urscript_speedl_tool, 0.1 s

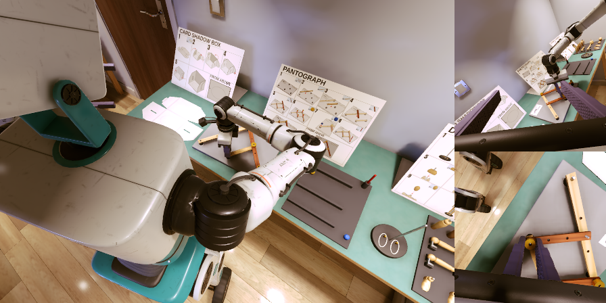R -30 775 529, 0 100 0, 14 0 99, 21. L -392 442 570, 96 19 19, 12 32 -94, 128. Base. Camera 835, -4 82 56, 100 4 0

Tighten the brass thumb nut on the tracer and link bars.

speedl(in_tool([0.000, -0.009, 0.000, -0.02, 0.00, 0.92]), a=5) # right
rq_move(183) # right
speedl(in_tool([0.000, 0.000, 0.000, 0.00, 0.00, 0.00]), a=5) # left
rq_move(0) # left
set_base([0.000, 0.000, 0.00])
